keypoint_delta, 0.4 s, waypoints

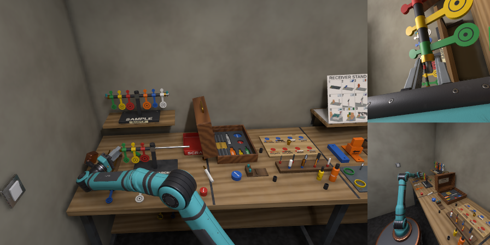R -391 779 1016, 57 -25 78, -1 95 31, 25. Base. Camera 939, -2 52 86, 100 4 0

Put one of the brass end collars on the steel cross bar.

R500500500500482495500517507 B500500500
